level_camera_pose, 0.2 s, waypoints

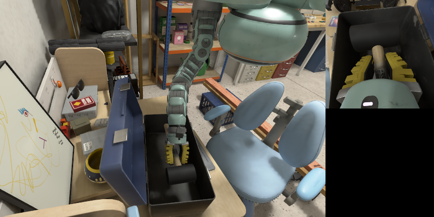R 80 532 360, 2 71 -71, -99 -10 -12, 21. Camera 649, 4 63 78, 100 -6 0
R520633340502571429401490488021

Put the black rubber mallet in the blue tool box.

R520645341502571429401491489006
